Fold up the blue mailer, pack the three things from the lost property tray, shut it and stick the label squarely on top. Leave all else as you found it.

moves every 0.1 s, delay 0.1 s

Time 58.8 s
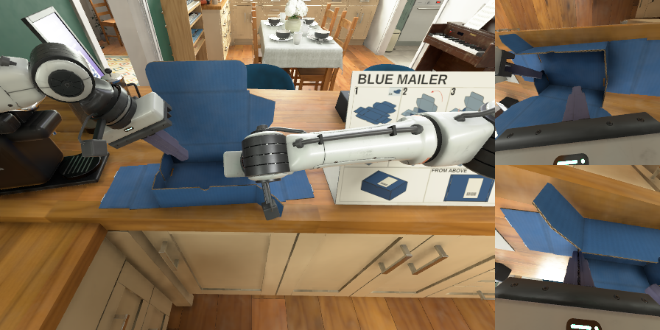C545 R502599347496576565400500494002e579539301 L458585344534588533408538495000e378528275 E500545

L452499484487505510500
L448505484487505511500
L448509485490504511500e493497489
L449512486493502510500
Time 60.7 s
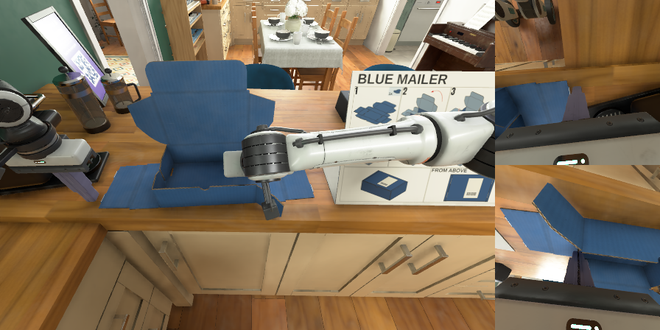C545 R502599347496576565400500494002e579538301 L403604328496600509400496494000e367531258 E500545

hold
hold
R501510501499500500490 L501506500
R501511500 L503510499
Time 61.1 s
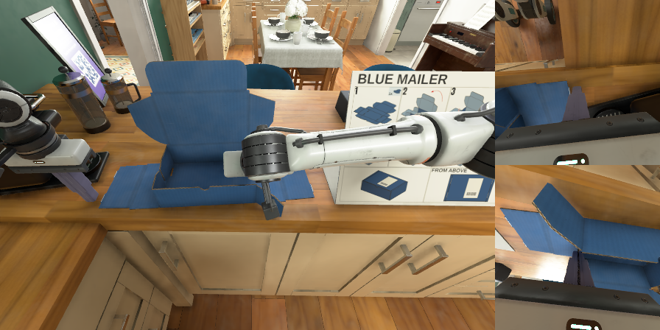C545 R502599347496576565400500494002e579538301 L403604327496600509400496494000e367531258 E500545

L508508499
L512502501500501499500
L511499501501501495500
L506495502503501490500
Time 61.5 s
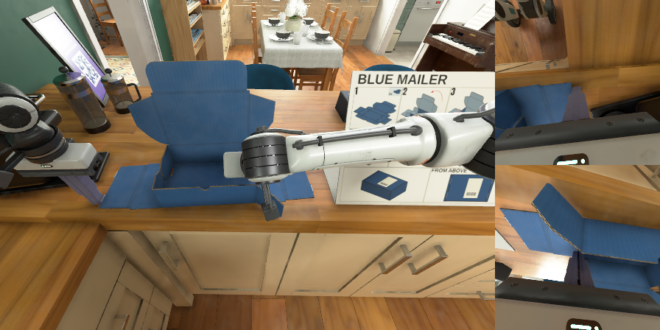C545 R502599348496575566400500494002e579539301 L405606327496600509400497494000e368532259 E500545

L507489502504502485500
L509486503505503482500
L514482503506503481500
L519478504507503481500
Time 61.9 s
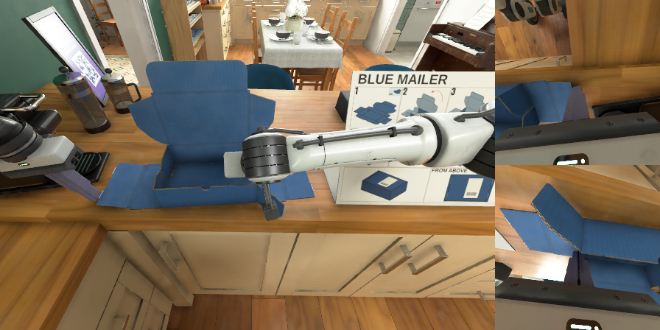C545 R503599348497575566400500495002e580539301 L407601327517597514402518497000e364533251 E500545

L527478504506504483500
L534483504506503485500
L538493504504503488500
L535506504502502492500
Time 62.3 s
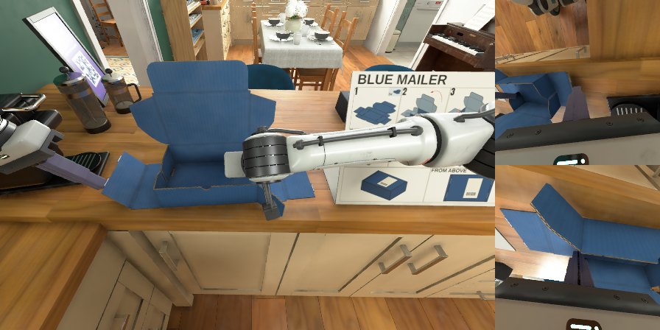C544 R503599348497575566400500495002e580539301 L416591328539589522408540503000e362534244 E500545

L522522503501502496500
L506526502501501498500
L499527500
L499524501
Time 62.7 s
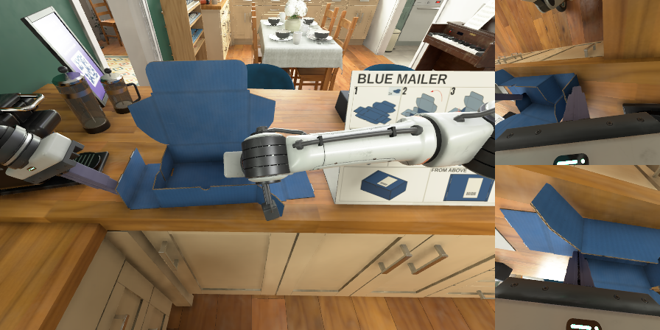C545 R503599348497575566400500495002e579539301 L423599328544587523411544506000e363536245 E500545

L501514501
hold
hold
hold
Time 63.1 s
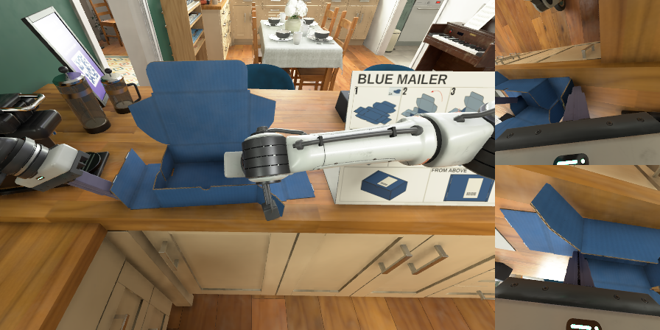C545 R503599348497575566400500495002e579539301 L423603328544587523411544505000e363537245 E500545

L505494501499501498500
L508486501500501495530
L507483503502502491500
R500511499498499500500 L506484506504503488500
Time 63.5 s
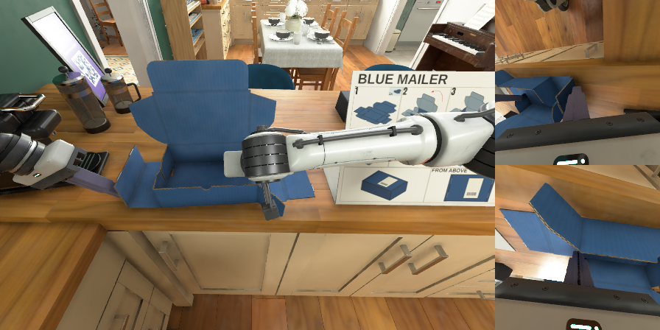C545 R503599348497576565400500495002e579539301 L424600328548584523413548506000e363537245 E500545

L512484510507504487500
R500512499 L521483512509504487500
L526484516510504488500
L527488520511503490500e501499509
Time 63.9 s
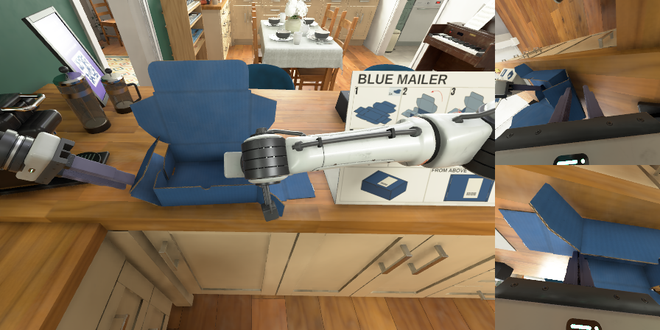C545 R503599348497575566400500496002e579539301 L429593331564572527424562517030e362537243 E500545

L527491526514502493500e502499512
L527493532516501497500e504501517
L526497536516500500500e506503521
L523499536515499503500e507501522
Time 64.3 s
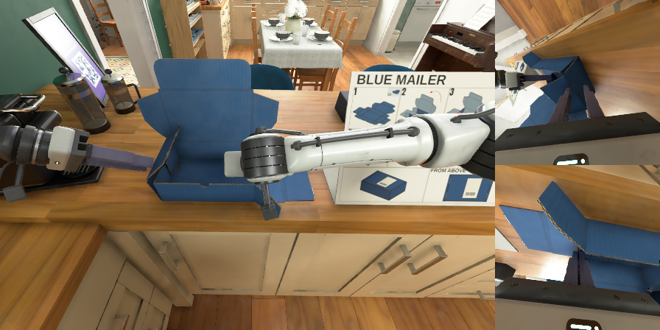C545 R504599348499575566400500498002e579539301 L440587342572559538431564533030e363537247 E500545

R496508498496496500500 L516505522512495507500
R493506498495495500500 L514511508509492511500
R492505498494495500500 L510515504507491512500
R493503499 L504514506506490512500
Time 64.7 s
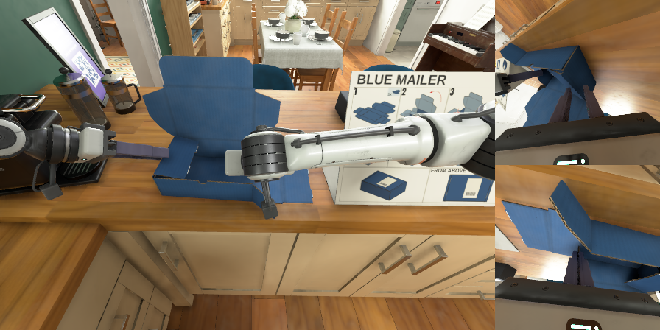C545 R503599349498576565400500497002e579539301 L446589349561559553421549537030e364536252 E500545

R495503500495497500500 L501511506505490511503e503491508
L503511505505490511500e504496512
L504511505504490511507e505506516
L505512505504489511500
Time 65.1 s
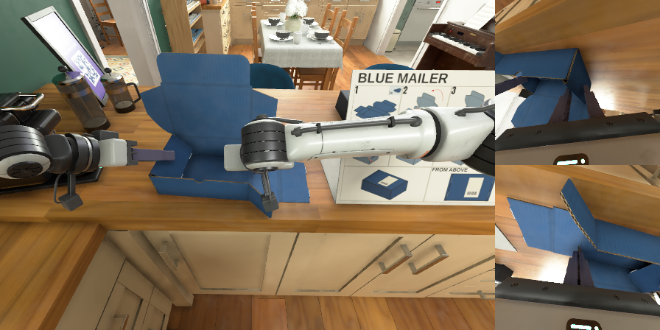C545 R503598349498578563400501496002e579538301 L447591351542562566409532528037e365533254 E500545

L503513505504487512500
L503514504504486512500
L503515504502486512500
L503516504501486511500
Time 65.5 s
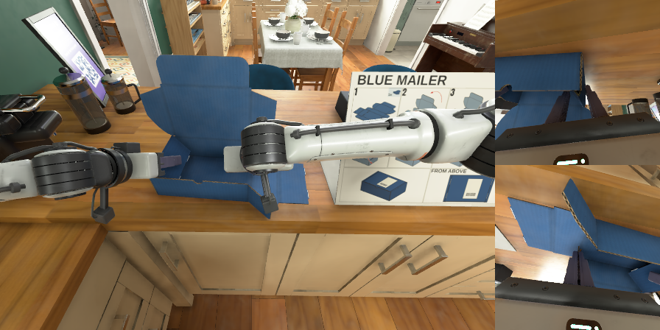C545 R503599349498578563400501496002e579538301 L447596352516563576401513510039e370538265 E500545

L502515504500487511461e530504539
L497513505500491513500
L492509507500496516500
L492507506499498512500
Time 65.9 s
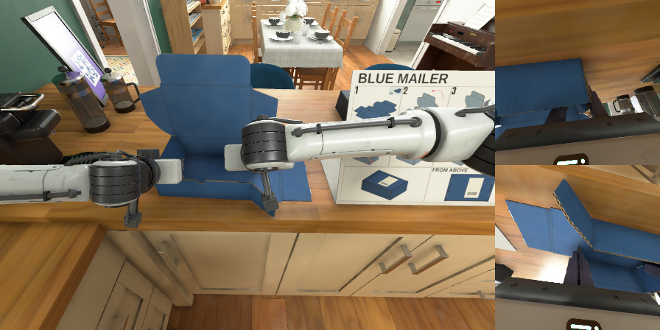C545 R504598349499578563400501497002e579538301 L446600353492563578400494495040e381539279 E500545

L493504505500498507500
L494503504
hold
hold
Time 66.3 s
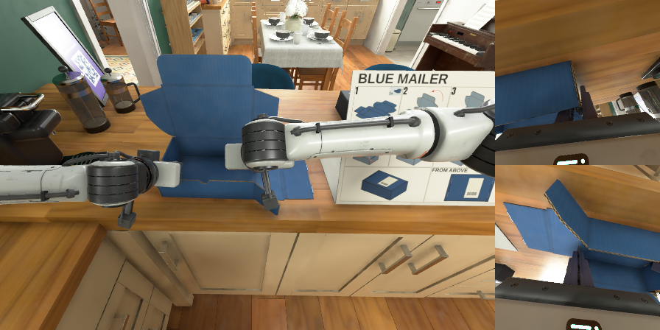C545 R504598350499578563400501498002e579538301 L445601353495564577400490502015e380539278 E500545

L493502508502491505500
L493502508502491502500
L494502508502491501500
L493502508502490503500
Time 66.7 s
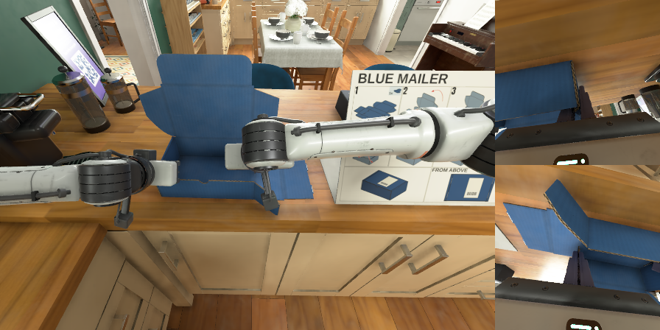C545 R504598350499578563400501498002e579538301 L446601353500565576400497503010e378539276 E500545

hold
hold
R496509495499498500500 L496502506502496503500
R498513496500500500500 L500502503501500499525
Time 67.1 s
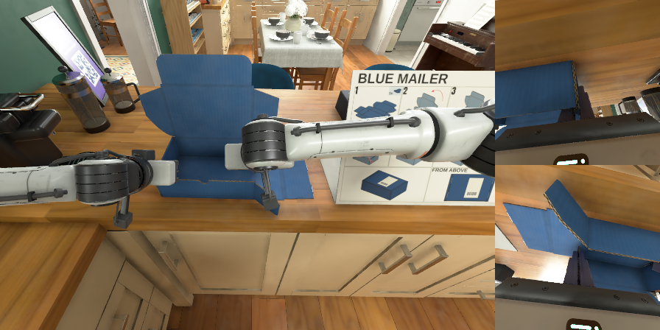C545 R504598350499578563400501498002e579538301 L446601353501565576400499503009e377539275 E500545

R498517496 L501501503501501499500
R498520496 L503501502502500500500
R499521496 L504501502
L502500504
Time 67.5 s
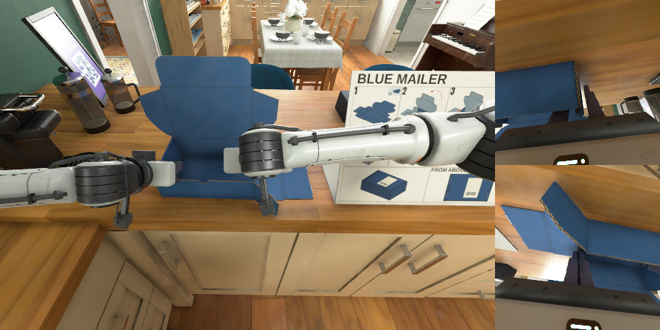C544 R504599350500575566400501499002e578539302 L447602353503564577400500504034e377540275 E500545

L501499508
L500500512
L500501515501500500500e504498505
L500501517e505496506
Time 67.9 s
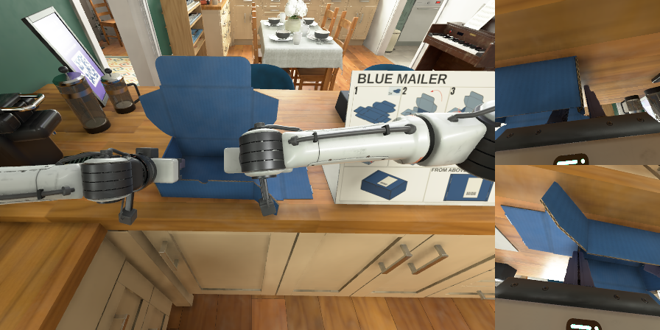C545 R504599350500575566400500499002e578539302 L448601356503563577400500504034e378540276 E500545

L500501518
L500501516
L500501510
hold
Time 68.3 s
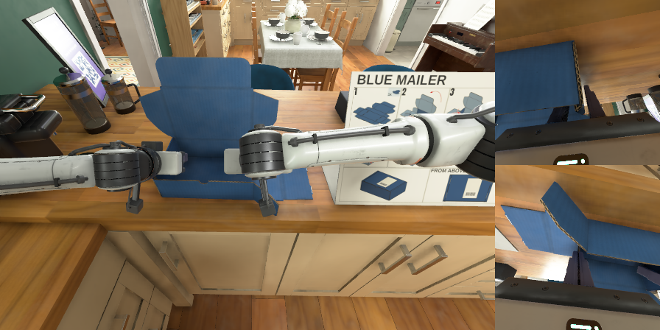C545 R504599350500575566400500499002e578540302 L448602363503562578400500504034e380540279 E500545

hold
hold
L500502502
hold
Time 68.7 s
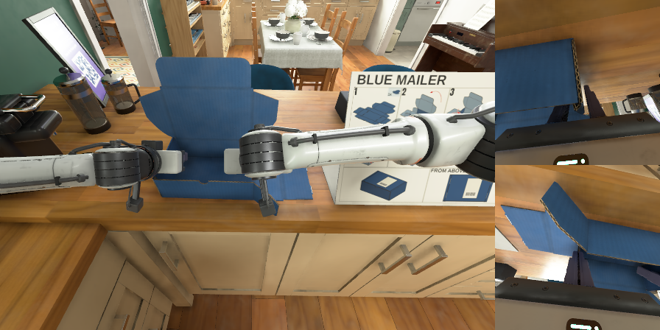C545 R504599350500575566400500499002e578540302 L448602363503562578400500504034e381540279 E500545

R499517497
R499513499495499500500
R499510501 L498501501500500504466
R499506502 L496501501500500511500
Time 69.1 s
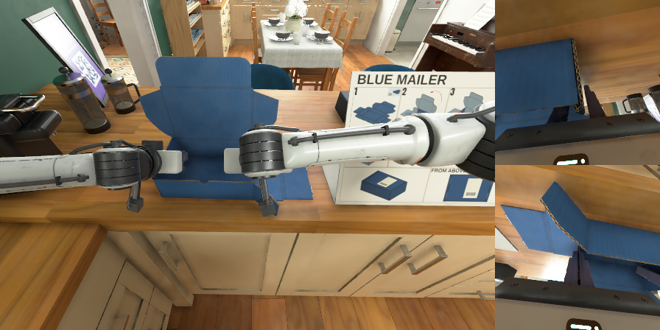C545 R504599350500576565400501500002e578539301 L448602363503562578400499504034e381540279 E500545

R500504503496500500500 L495502501500500513500
R500504502 L496502502500500509500
L495502502
hold
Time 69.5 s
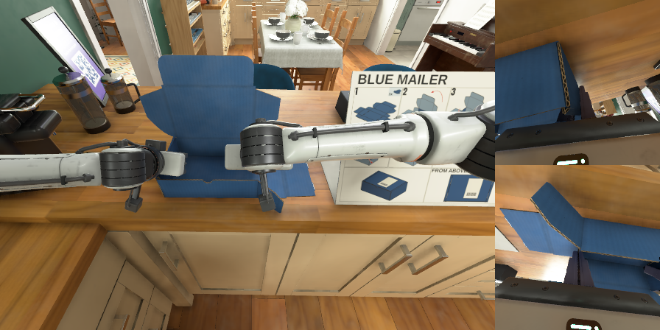C545 R504599351501576565400500501002e578539301 L447601362498562578401489507011e382539281 E500545

L494504502
L494504502500497504500
L495504502500497502500
L497503502500498499500
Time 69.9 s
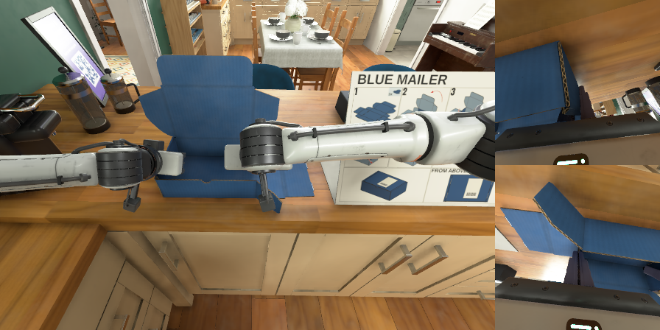C545 R504599351500576565400500500002e578539301 L446601362499563578401491506010e381539280 E500545

L498503502500498499500
L498503501500499501500
L499502500
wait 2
L499502500504499499508
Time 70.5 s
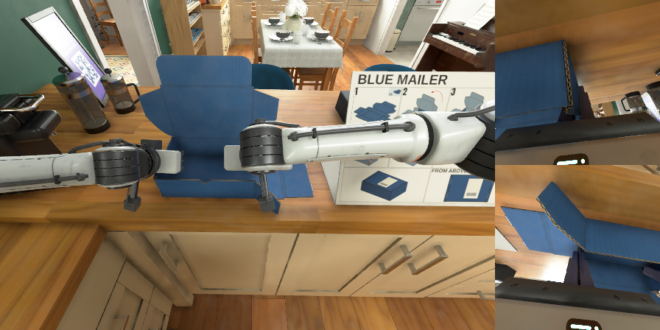C545 R504599351500576565400500500002e578539301 L446602363501563578400496504009e381539278 E500545

L499502500507498496500
L500504501508499497500
L500508502508500499500
L500513501e501510500
